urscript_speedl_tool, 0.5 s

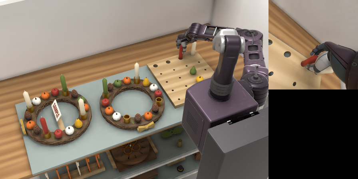R 227 1119 1359, 0 100 0, -31 0 95, 32, tips 13 17 104, 20 61 105, 5 62 105, -8 33 55, -18 32 50. Base. Camera 2074, -1 72 69, 100 1 0

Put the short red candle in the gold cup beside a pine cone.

speedl(in_tool([-0.001, -0.002, 0.001, 0.01, 0.00, 0.00]), a=5)
rq_move(184)
set_thumb([0.001, 0.010, 0.000])
set_index([0.000, -0.008, 0.000])
set_middle([0.000, -0.011, 0.000])
set_ring([0.000, 0.000, 0.000])
set_little([0.000, 0.000, 0.000])
set_base([0.000, 0.000, 0.000])
